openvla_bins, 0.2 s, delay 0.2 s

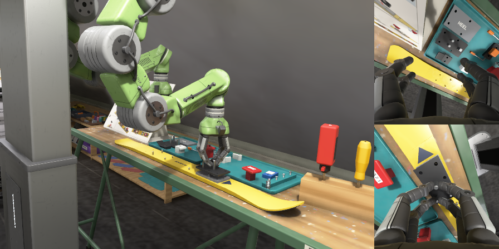R 81 120 1069, -4 98 20, -97 1 -24, 3, tips 18 -10 145, 18 9 146, -18 9 146, -18 -7 146. L -117 -38 1411, -4 98 20, 94 10 -31, 94, tips 18 55 147, 18 -55 147, -18 -55 147, -18 55 147. Base. Camera 1249, 4 -98 -20

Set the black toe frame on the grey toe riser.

128 128 128 128 128 128 0 128 128 128 128 128 128 128 128 128 128 127 128 128 128 128 128 128 128 191 128 128 128 128 128 128 128 128 128 128 128 128 128 128 128
